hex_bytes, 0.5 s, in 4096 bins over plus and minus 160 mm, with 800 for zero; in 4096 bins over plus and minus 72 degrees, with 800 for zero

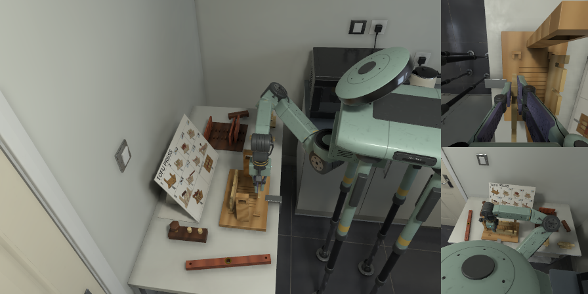R 92 1085 891, -1 100 -3, -99 0 16, 9. Base. Camera 1227, -5 69 72, 100 7 0

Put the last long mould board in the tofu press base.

A0B8329368038037FFFF4800800800
